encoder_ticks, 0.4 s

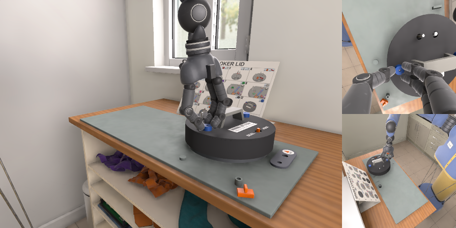R joints 108 49 -112 122 -74 -4 161, 690 -259 104, 17 0 -99, 99 1 17, 13, tips 0 -20 177, 15 16 177, -15 15 177. Torso joints 718. Base. Camera 362 -701 278, 43 86 -27, 89 -45 -1
3279,2601,773,3431,1209,2007,3876,13,0,-20,177,15,16,177,-15,15,177,718,0,0,2048

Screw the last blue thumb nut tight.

3302,2630,748,3422,1265,2055,3475,21,0,-23,177,15,20,177,-15,21,178,718,0,0,2048
